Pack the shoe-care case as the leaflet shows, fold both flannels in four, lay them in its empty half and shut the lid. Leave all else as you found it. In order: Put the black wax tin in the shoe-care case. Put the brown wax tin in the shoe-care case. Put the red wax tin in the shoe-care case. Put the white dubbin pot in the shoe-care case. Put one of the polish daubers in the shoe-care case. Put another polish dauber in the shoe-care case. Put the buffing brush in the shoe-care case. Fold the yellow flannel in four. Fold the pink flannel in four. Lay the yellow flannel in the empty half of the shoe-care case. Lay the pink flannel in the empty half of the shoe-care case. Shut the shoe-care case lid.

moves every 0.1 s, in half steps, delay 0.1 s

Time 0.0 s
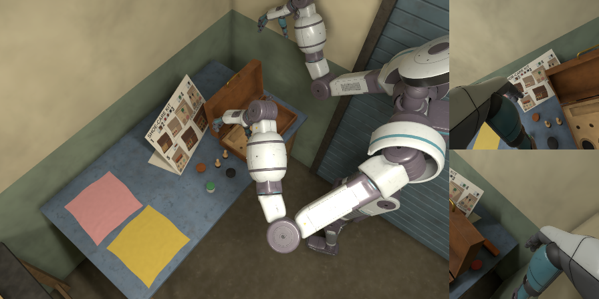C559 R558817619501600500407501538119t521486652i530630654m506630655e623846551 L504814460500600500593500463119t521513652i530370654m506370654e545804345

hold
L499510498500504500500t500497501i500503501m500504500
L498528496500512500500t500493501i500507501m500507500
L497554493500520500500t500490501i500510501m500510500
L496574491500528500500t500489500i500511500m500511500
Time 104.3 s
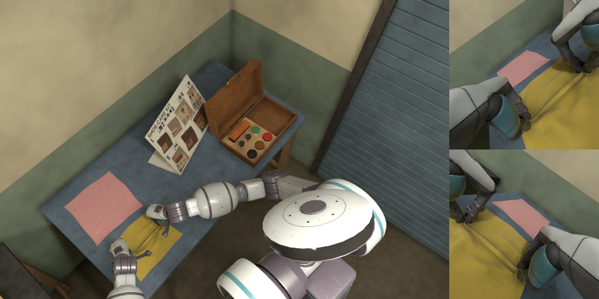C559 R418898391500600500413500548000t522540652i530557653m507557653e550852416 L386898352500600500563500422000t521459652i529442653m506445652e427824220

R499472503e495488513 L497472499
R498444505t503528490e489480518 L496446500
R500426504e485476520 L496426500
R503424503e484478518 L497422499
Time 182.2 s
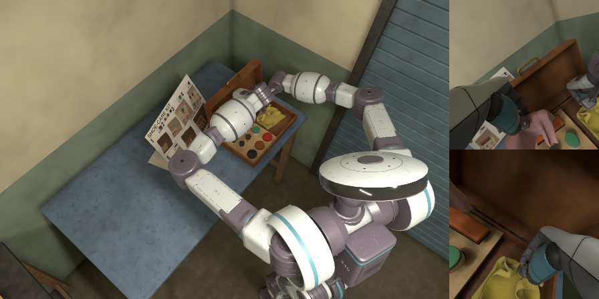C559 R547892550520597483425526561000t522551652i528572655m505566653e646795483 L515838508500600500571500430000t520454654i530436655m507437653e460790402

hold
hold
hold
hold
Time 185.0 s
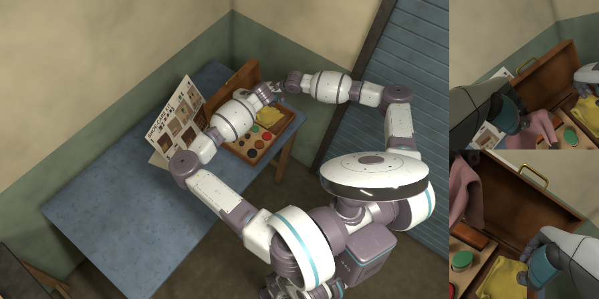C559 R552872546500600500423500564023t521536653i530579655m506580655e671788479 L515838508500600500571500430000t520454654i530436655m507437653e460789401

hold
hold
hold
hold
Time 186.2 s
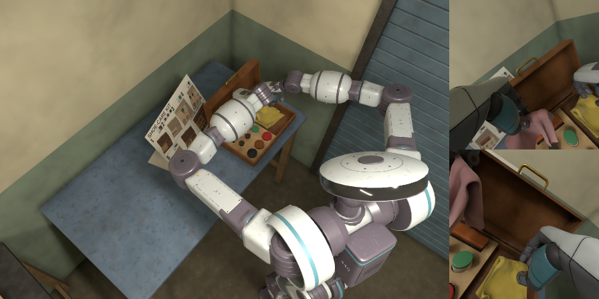C559 R551872546500600500423500564023t521536653i530579655m506580655e670788479 L515838508500600500571500430000t520454654i530436655m507437653e460789401

hold
R508484512 L526500499
R518464525500502500500 L556502497500498500500
R529438540500506500500e516468502 L584502497501496502500
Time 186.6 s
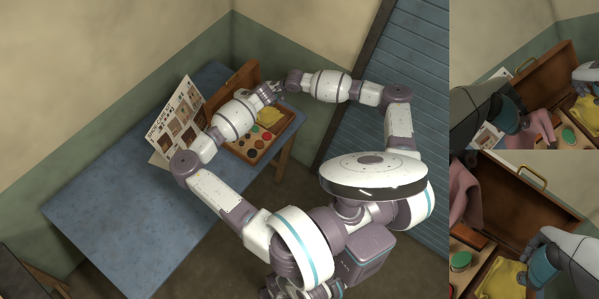C559 R552870548500600500423500564023t521536653i530579655m506580655e671788480 L519838508501600500571499430000t520454654i530436655m507437653e460790402

R536426545500508500500e519462503 L599504497501496502500
R538418551500508500500e518462501 L608504497500496500500e564508550
R538420551500506500500e515466500 L607506498500496500500e568508548
R539416553500508500500e513464501 L603506499500496500500e574508548
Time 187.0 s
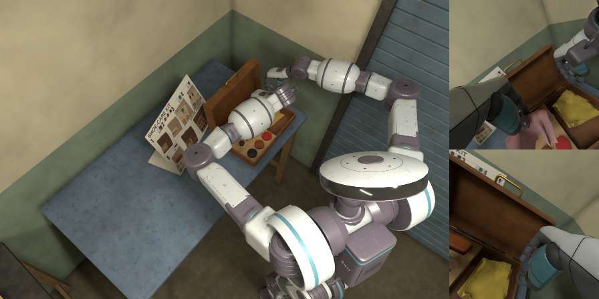C559 R560854557500600500427500568023t521536653i530579655m506580655e674781480 L539839507500600500573500432000t520454654i530436655m507437653e471792411

R538420551500508500500e509466500 L604514501498496501500e579514543
R538420551500508500500 L602524507498496501500e583518542
R538418551500506500500 L600530512500496500500e585518538
R538422551500506500500 L597542515500496500500e581502538
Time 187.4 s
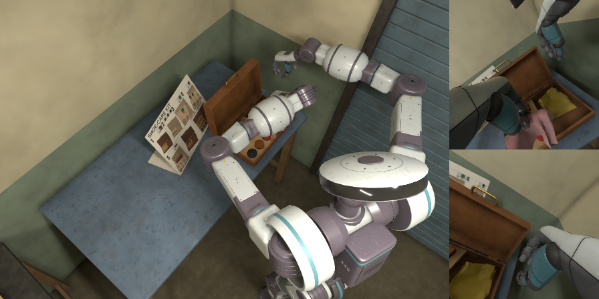C559 R568837568499600500430500572023t521536653i530579655m506580655e676774480 L560843508500600500575500434000t520454654i530436655m507437653e488795420

R532428547502506499500 L594546519502494499500e581488538
R524446533501506497500 L589546521e585496532
R515466519 L584546521500496500500e585514523
R506486508500502500500 L568538515e573518515
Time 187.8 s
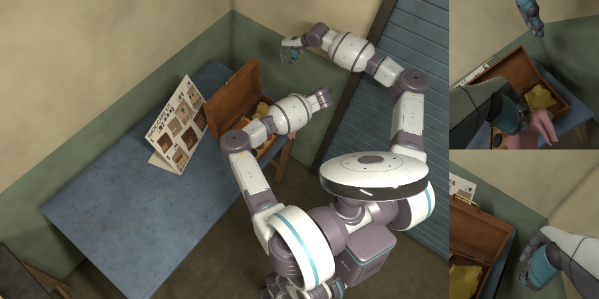C559 R574824576500600500433500575023t521536653i530579655m506580655e676768481 L580852512500600500577500437000t520454654i530436655m507437653e505795428

R502496504 L551528510502498499500e552514509
L525510506
hold
L497500499
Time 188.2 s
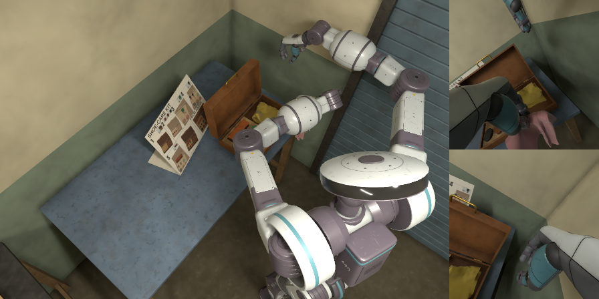C559 R575822577500600500434500575023t521536653i530579655m506580655e676768481 L589857515500600500578500438000t520454654i530436655m507437653e517797430

hold
hold
hold
hold
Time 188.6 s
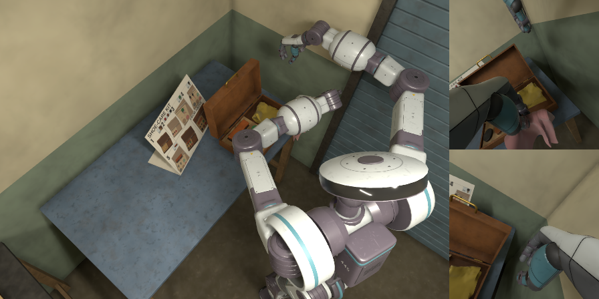C559 R574823577500600500434500575023t521536653i530579655m506580655e676768481 L589857514500600500578500438000t520454654i530436655m507437653e517797430

hold
L500500500
R500500500
hold
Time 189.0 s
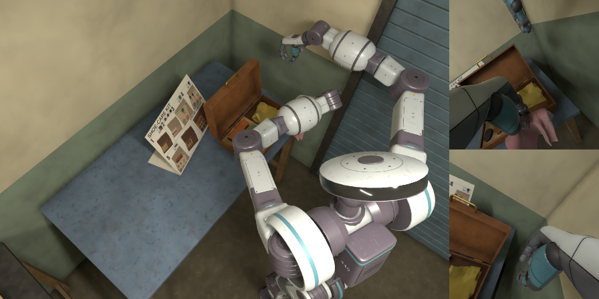C559 R574823577500600500434500575023t521536653i530579655m506580655e676768481 L589857514500600500578500438000t520454654i530436655m507437653e517797430

hold
hold
hold
hold
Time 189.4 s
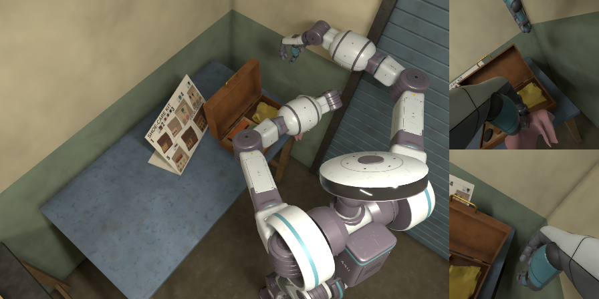C559 R575823577500600500434500575023t521536653i530579655m506580655e676768481 L589857514500600500578500438000t520454654i530436655m507437653e517797430

hold
hold
hold
hold
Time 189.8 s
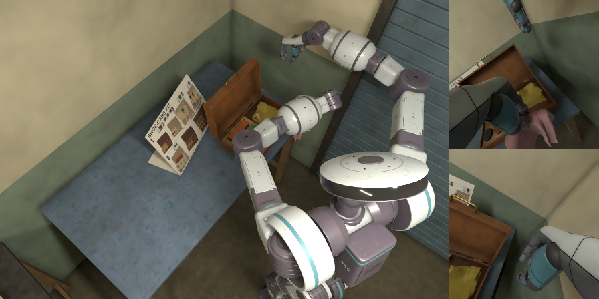C559 R575823577500600500434500575023t521536653i530579655m506580655e676768481 L589857514500600500578500438000t520454654i530436655m507437653e517797430

hold
hold
hold
L482514515
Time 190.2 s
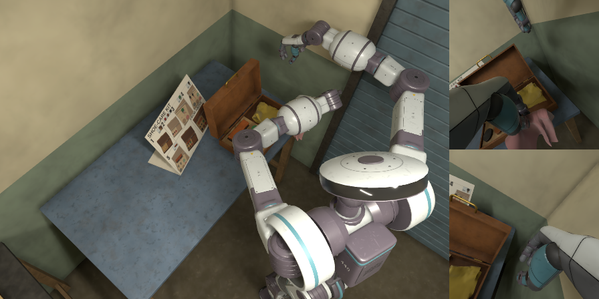C559 R575823577500600500434500575023t521536653i530579655m506580655e676768481 L589857514500600500578500438000t520454654i530436655m507437653e517797430

L463530530
L446540542497500499500
L444538545497500497500
L440536547497500493500e482504495
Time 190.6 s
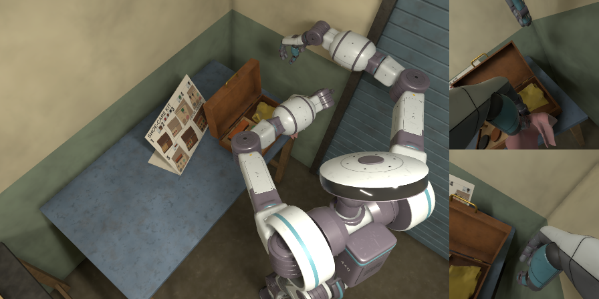C559 R575823577500600500434500575023t521536653i530579655m506580655e676768481 L581863521500600499578499438000t520454654i530436655m507437653e516799429

L440534547496500491500e482502495
L440530547496500491500e488504497
L443532543494500492500e494506496
L446532542493500490500e499506498
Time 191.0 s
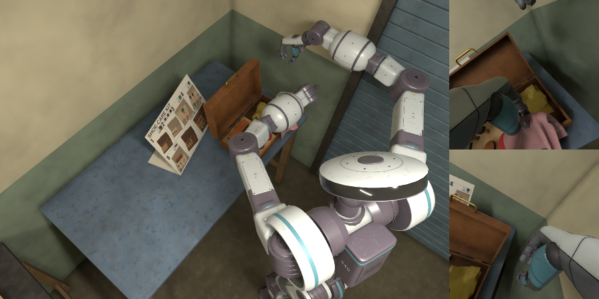C559 R575823577500600500434500575023t521536653i530579655m506580655e676768481 L569870530506600495578492438000t520454654i530436655m507437653e514800428

L448532541493500490500e504506498
L451534538495500489500e511506500
L457536535496500491500e516506502
L463532530497500493500
